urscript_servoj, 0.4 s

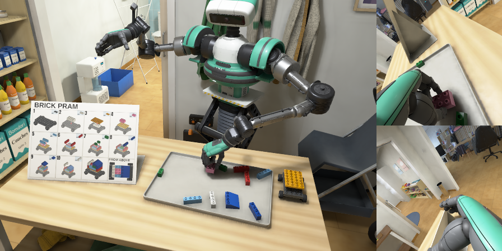R joints 65 62 -33 121 -134 66 -60, 569 -209 436, 65 68 -34, 71 -70 -3, 96, tips 15 -12 123, 21 106 124, 4 106 125, -13 107 122, -28 104 102. L joints 53 71 -64 104 93 -47 -32, 468 248 36, 0 -1 -100, -58 82 -1, 12, tips 11 -28 124, 17 -68 125, 6 -44 69, -9 -40 61, -21 -39 55. Torso joints 295. Camera 1230 801 732, -65 -58 -48, -67 74 2
servoj([1.1287, 1.0862, -0.5726, 2.1076, -2.3467, 1.1559, -1.0455]) # right
rq_move(0) # right
set_thumb([0.015, -0.012, 0.123]) # right
set_index([0.021, 0.106, 0.124]) # right
set_middle([0.004, 0.106, 0.125]) # right
set_ring([-0.013, 0.107, 0.122]) # right
set_little([-0.028, 0.104, 0.102]) # right
servoj([0.9203, 1.2358, -1.1159, 1.8166, 1.6317, -0.8123, -0.5595]) # left
rq_move(222) # left
set_thumb([0.011, -0.028, 0.124]) # left
set_index([0.017, -0.068, 0.125]) # left
set_middle([0.006, -0.044, 0.069]) # left
set_ring([-0.009, -0.040, 0.061]) # left
set_little([-0.021, -0.039, 0.055]) # left
set_torso([0.295])

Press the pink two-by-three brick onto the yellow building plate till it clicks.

servoj([1.1294, 1.0855, -0.5729, 2.1085, -2.3474, 1.1574, -1.0449]) # right
servoj([0.9173, 1.3937, -1.0483, 1.8738, 1.7933, -0.8681, -0.6721]) # left
rq_move(255) # left
set_thumb([0.021, -0.060, 0.111]) # left
set_index([0.021, -0.036, 0.111]) # left
set_middle([0.006, -0.044, 0.064]) # left
set_ring([-0.010, -0.041, 0.057]) # left
set_little([-0.021, -0.040, 0.052]) # left
